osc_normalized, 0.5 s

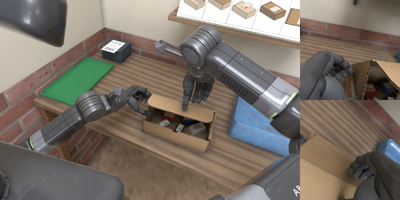R 482 -196 176, -26 2 -97, 95 -18 -26, 51, tips 15 13 124, 21 79 125, 4 79 126, -12 79 122, -28 81 109. L 519 -62 86, 25 -74 -62, -97 -17 -19, 49, tips 16 -15 124, 21 -78 125, 4 -79 125, -13 -79 122, -28 -81 109. Base. Camera -12 -194 614, 72 17 -68, 27 -96 4

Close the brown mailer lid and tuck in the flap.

[-0.006, -0.002, -0.105, -0.050, -0.563, -0.010, 0.01, 0.004, 0.009, 0.000, 0.000, 0.000, 0.000, 0.000, 0.000, 0.000, 0.000, 0.000, 0.000, 0.000, 0.000, 0.000, -0.004, 0.000, 0.002, 0.000, 0.000, 0.000, -0.06, 0.000, 0.000, 0.000, 0.000, 0.000, 0.000, 0.000, 0.000, 0.000, 0.000, 0.000, 0.000, 0.000, 0.000, 0.000, 0.000, 0.000, 0.000]
